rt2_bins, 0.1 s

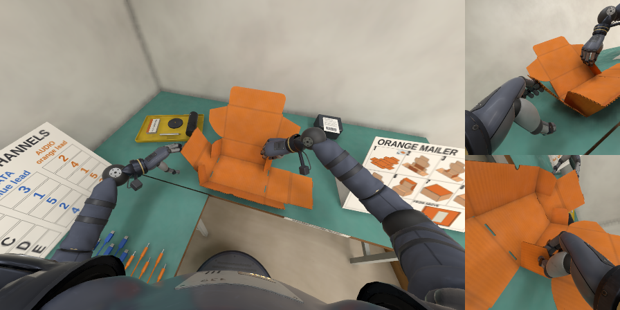R 553 -130 83, 35 -7 -93, 7 100 -5, 0, tips 17 50 118, 18 62 125, 4 57 124, -12 55 122, -28 57 109. L 484 249 106, 32 -56 -77, -73 37 -57, 75, tips 15 -2 124, 21 -92 125, 4 -92 125, -13 -92 122, -28 -94 107. Base. Head 5 52. Camera 122 7 631, 62 5 -78, 8 -100 0

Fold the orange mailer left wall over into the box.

0 128 128 128 128 128 128 255 128 128 128 128 128 128 128 128 128 128 128 128 128 128 128 125 124 128 128 126 133 37 128 128 128 128 128 128 128 128 128 128 128 128 128 128 128 128 128 128 128 128
